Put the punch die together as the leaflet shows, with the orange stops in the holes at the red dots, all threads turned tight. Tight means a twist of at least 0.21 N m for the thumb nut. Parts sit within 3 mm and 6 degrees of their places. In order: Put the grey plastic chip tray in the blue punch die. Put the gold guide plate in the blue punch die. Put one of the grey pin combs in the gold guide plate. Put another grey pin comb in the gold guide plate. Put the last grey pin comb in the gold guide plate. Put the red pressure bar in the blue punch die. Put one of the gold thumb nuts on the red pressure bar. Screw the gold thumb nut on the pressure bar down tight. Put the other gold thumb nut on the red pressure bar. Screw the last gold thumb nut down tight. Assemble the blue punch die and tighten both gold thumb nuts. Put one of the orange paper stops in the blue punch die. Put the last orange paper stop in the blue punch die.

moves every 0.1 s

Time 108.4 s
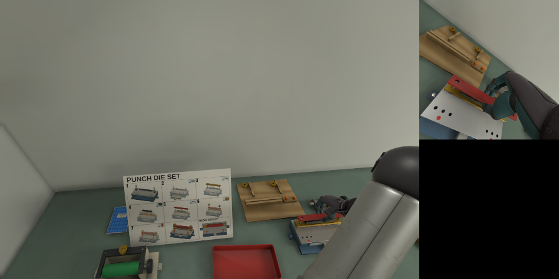C537 R614682363498600500493500600016t514531624i522561625m506562625r490542556l478541551e581558305

R499501499
hold
R500500499
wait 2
R499500499
R499502499500501499500
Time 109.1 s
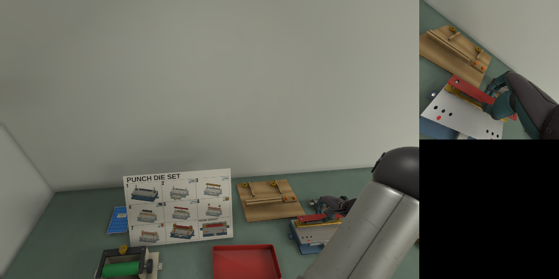C537 R614683363498600500493500600016t514531624i522562625m506562625r490542556l478541551e582559305

R499503499
R499503499
R499503499
R499502500
R499501500
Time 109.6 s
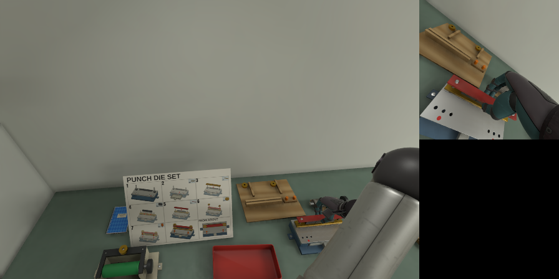C537 R614684364499600500494500600016t514531624i522561625m506562625r490542556l478541551e582559305

R498501500
R498501499
R498501498
hold
R500501497
R501502498
R501502499
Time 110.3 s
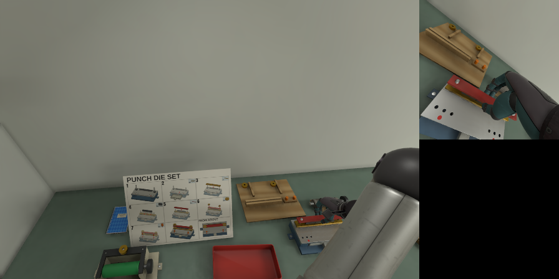C537 R613685363499600500494500600016t514531624i522561625m506562625r490542556l478541551e583560305

R501500501
R499499501
R498499501
R497499500
R497499499
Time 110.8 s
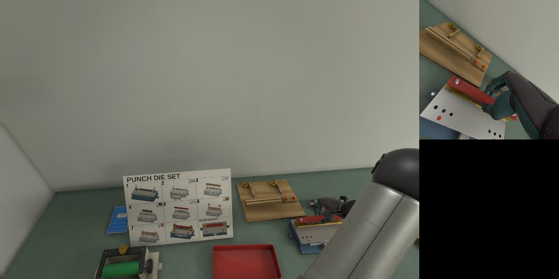C537 R613685364499600500494500600016t514531624i522561625m506562624r490542556l478541551e583560306

R498499498
R498500498500499500500
R499501499
R500502499500500500500
R500502499
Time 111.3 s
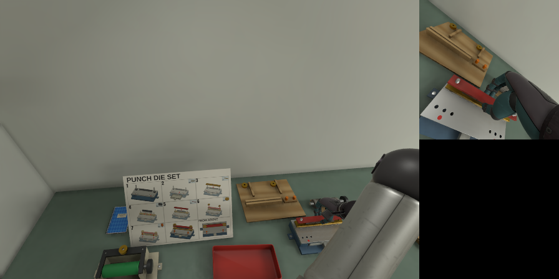C537 R613686363499600500493500600016t514531624i522561625m506562624r490542556l478541551e583560306

R500502499
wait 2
R499500499t504522493i499488496m500491497
R499499499t501508498i500496499m500497499
Rt500499500i500501500m500501500
Rt500497500i499503500m500503500
Rt500495500i499505500m500505500
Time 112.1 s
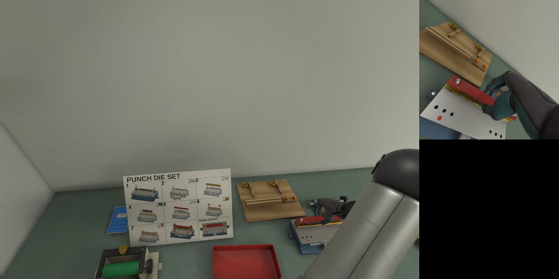C537 R613686363499600500494500600020t514528624i522563625m506564625r490542556l478541551e583560306

R500498499t501492500i500509500m500509500r500500503l500500503
R500492499t501494500i501507500m500506500r500499504l500499503
R500484499i502505500m500504500r500498507l501498506
R499475499t501498500i501503500m500502500r500499504l500499504
R498469501r500501504l500500503e485483493
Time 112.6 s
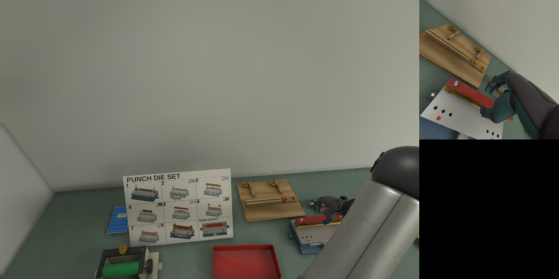C537 R613682363499600500494500600036t515521624i523572625m506572625r490541562l478540556e580558305

R491468514500498500500i500501500r500500502l500500502
R483471529500495500500r500500502
R474480546500492500500
R470488556500491499500r500499501l501500501
R467495562500491499500r500499501e484514529
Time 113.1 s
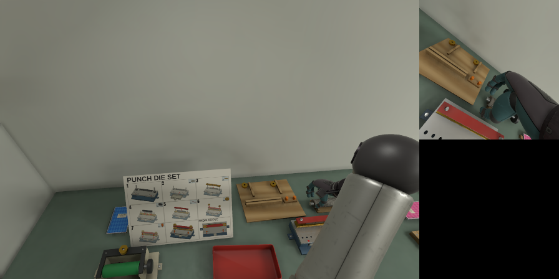C537 R606671378499600500486500599037t515520625i523573625m506573625r490541565l478540558e572555309

R466498563500491500500
R466499563501490500500r500500501
R465500562501490500500
R466503562501490499500
R466509560501491499500l500499501e486534535
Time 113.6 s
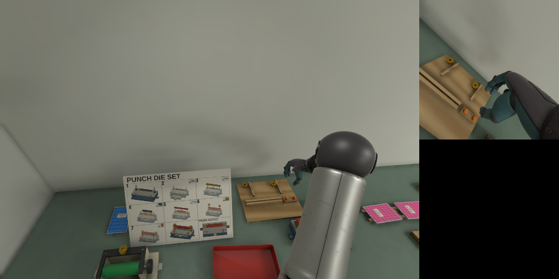C537 R591671406499600499471500596037t515520625i523573625m506573625r490540566l479540559e564565324

R472522551501492499500e493539532
R478534539501494500500e499542528
R487541523e504539521
R494540510e507532514
R499531501
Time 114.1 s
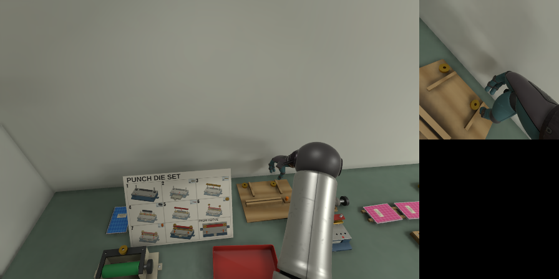C538 R583685422500600499463500593038t515520625i523573625m506573625r490540566l478539560e563581335

R500521498
R500511498
R500504499500500500500
hold
hold
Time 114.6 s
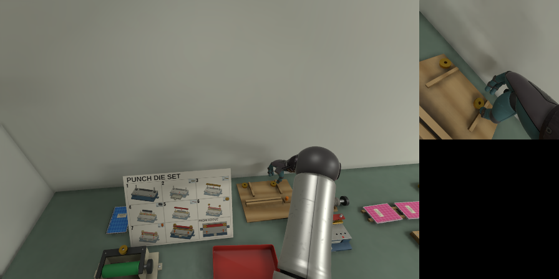C537 R583691422500600500464500593038t515520625i523573625m506573625r490540566l478539560e565584336

hold
R499507499
R499514499
R500521499
R500522500t500505500i500495500m500496500
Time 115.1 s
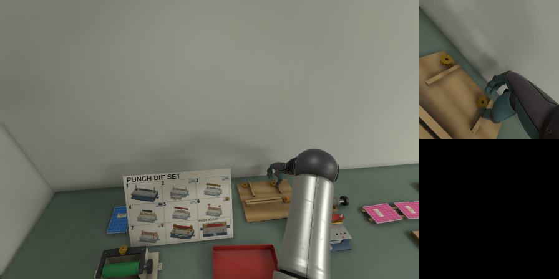C537 R583696422500600500464500593037t515520625i523573625m506573625r490540566l478539560e565587337

R500521500
R499516500t500505500i500495500m500496500
R500510499t500505500i500495500m500496500
Rt500499500i500495500m500496501
Rt500499500i500495500m500496501
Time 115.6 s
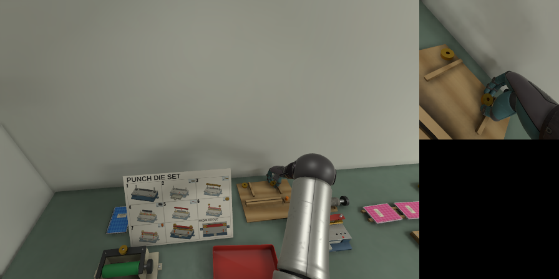C537 R583702422500600500463500593026t515525625i524565626m506566626r490540566l478539560e566592339

Ri500499500m500495500
Ri500501500m500494500
Rt500502500i500499500m500499500
Rt500508499i500495499m500498499r500500499l501501499
Rt501513497i499493498m500496497r500500497l501500497
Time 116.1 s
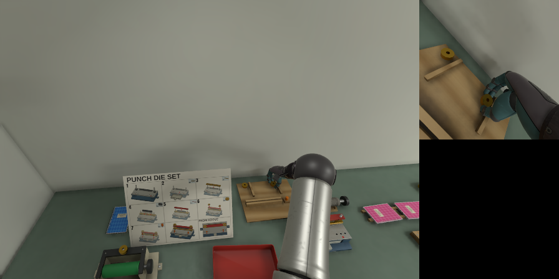C537 R583702422500600500464500593023t515525625i524563626m506564626r490540566l479539559e566592339

Rt501511498
Rt501512497i499494498m500495498r500500497l501500497
Rt501513497i499493498m500494498r500500497l501500497
Rt501514496
Rr500500497l500500498
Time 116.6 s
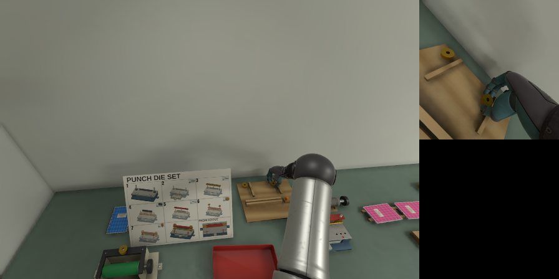C537 R583702422500600500464500593022t515526624i524563625m506563625r490540561l479539555e566592339

Ri499492498r500500497l500500498
Rl500500498
R499497499r500501497l500501498
R499491499
R500484499
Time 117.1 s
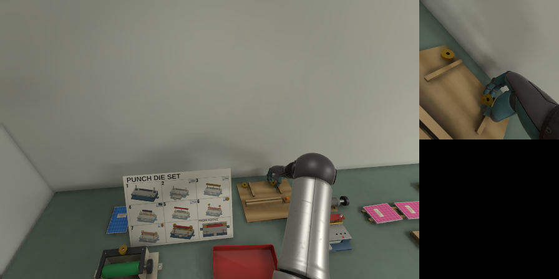C537 R583701422500600500464500593022t515526624i524563626m506563625r490541557l479540552e566592338

R500475499e498484495
R500467499r500501499l500501499
R499456498
R500448496500498500500
R502444485500490500500r499501499l500501499
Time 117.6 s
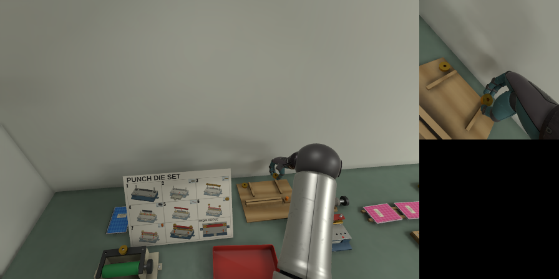C537 R583684422500600500462500593022t515526624i524563626m506563625r490542557l478541551e563581335

R504448470500480500500e507467479
R507461456500470500500t502515496m500493497r499502499e518473476
R509477447500464500500t502517496i498491497m500492497e523483478
R510490443499461500500t502519495i498490497r500501500e523492483
R509496443499461500500i498489496m500491496
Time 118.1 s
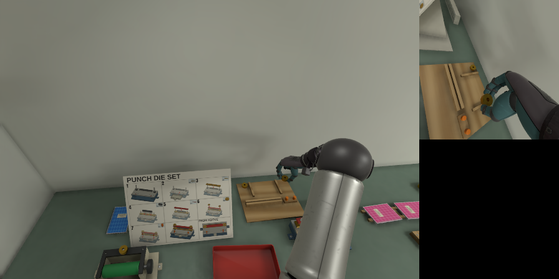C537 R586671402501600500424500565021t515527624i524563626m506563625r490543556l478542550e569570326

R509499442499461501500t502519494
R508500442500460501500
R509500442500460501500
R509500442499460500500
R509502444499461500500e495499502
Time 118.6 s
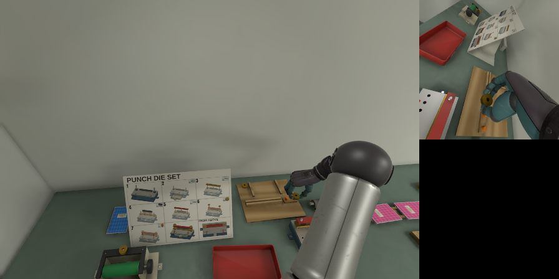C537 R590671377501600500401500511021t515526624i524563625m507563625r490543556l478542550e574568321

R508504447499463500500e485500509
R505508456499469501500e482503513
R504511465499476501500e484505513
R502514478499486500500e489508512
R501514489t502517496i499491498m499493498e493509511
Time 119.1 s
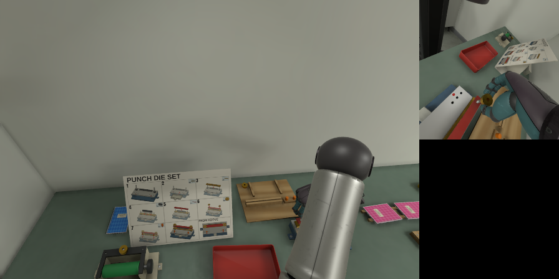C537 R592675361500600500404500473021t515526624i524563625m507563625r490543556l478542550e569569325

R500509496500498500500t502514497i499493498m499495498e496507508
hold
R500501499t502513497m500494498
hold
hold
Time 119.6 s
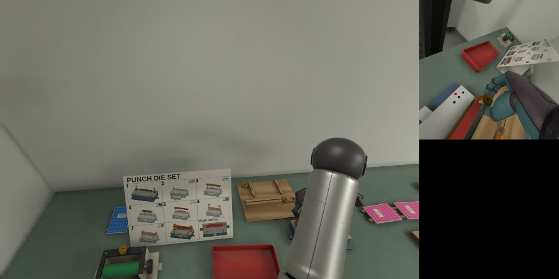C537 R593677361500600500404500472022t516526624i524563625m506563625r490543556l478542550e568571327

hold
R499501498
R500503498
R500504498
R500504498
R499503499
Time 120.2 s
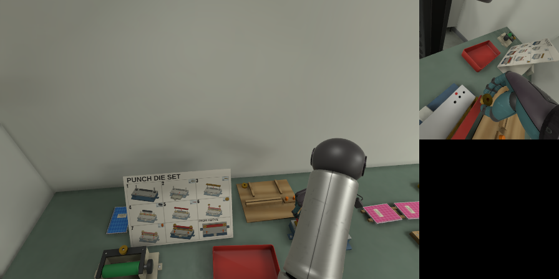C537 R593679361500600500404500472022t516526624i524563625m506563625r490543556l478542550e568571327

R499503499
R499503499
R500502500
R499501500
R499500499
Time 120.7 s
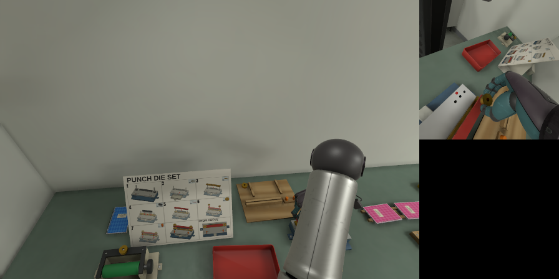C537 R593680361500600500404500472022t516526624i524563625m506563625r490543556l478542550e568572328

R499500498
R499500497t500514497i499492498
R500500498
R501500498
hold
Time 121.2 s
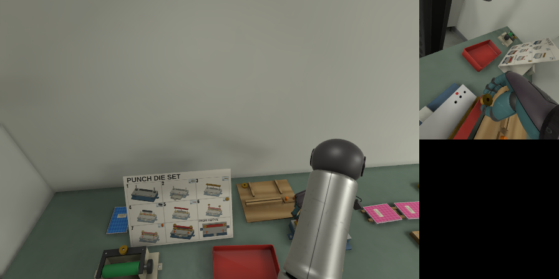C537 R593680360500600500404500472022t515526625i524563626m506563625r490543556l478542550e568572328

R501500500
R500500500
R499501500
R499502499
R499503499
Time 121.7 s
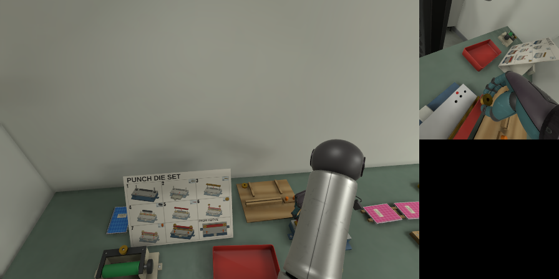C537 R593681361500600500404500472022t515526625i524563626m506563626r490543556l478542550e568573328

R499503499
R499502499
Rt502515496i498491497
Rt503517495i498490497m500493497
Rt503519494i498489496m500492496
Rt503520494
hold
R500501499500504500500
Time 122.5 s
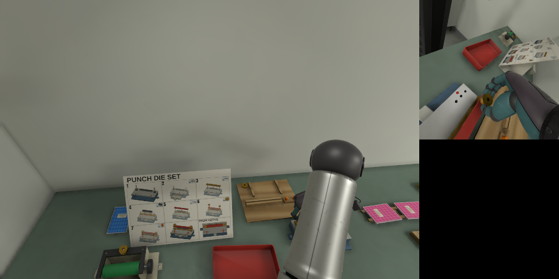C537 R593682361500600500404500472021t515527624i524563625m506563625r490543556l478542550e568573328

R499500500500523500500
R499500500500546500500
R499500500500562500500e505476479
R499499500500568500500
R499499501500569500500
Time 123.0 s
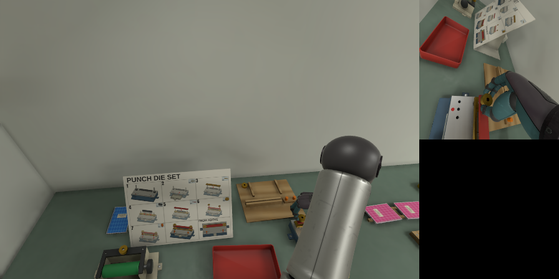C537 R592682361500600499411500545021t515526624i524562625m506562625r490543556l478542550e569566323

R499499501501569500500
R499499501501569500500
R499499501501568500500m499494498
R499499500500563500500
R499499500500558500500
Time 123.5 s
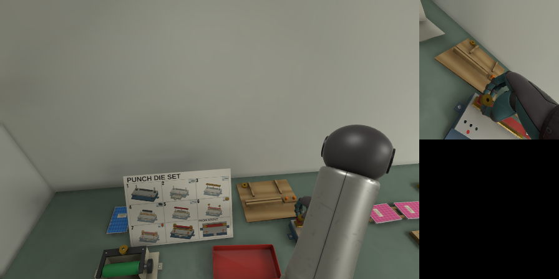C537 R593682362500600500492500600021t515526624i524562625m506561625r490543556l478542550e562554315

R499500500500554500500
R499500499500552500500
R499500499500552500500
R499500499500554499500t505521494
R499500499499558499500
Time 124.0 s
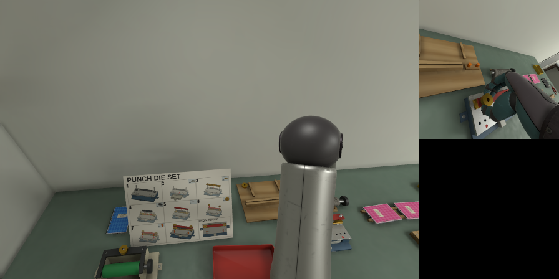C537 R593682361499600500568501574021t514527624i524562625m505562625r490543556l478542550e543552319

R498500499499561499500
R498500499500565499500e406546527
R498500500500567499500
R498500500500568499500t504519494i497487496
R498500500500569499500
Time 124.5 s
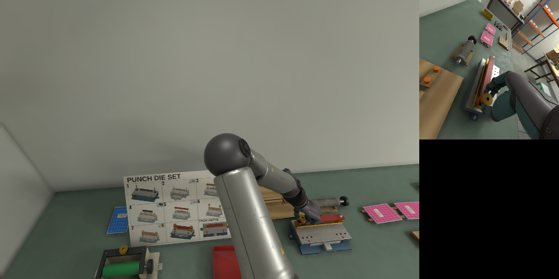C537 R594682361499600500598501482021t516527624i524564625m505563625r490543556l478542550e509570330

R498500500499569499500
R498500500499555500500t501509498i499493498m500496499
R498500500499530500500t499500500i501499500m500499500
R498500501500497500500t499497500i501502500m500502500
R499500501500466500500t500496500i500504500m500504500
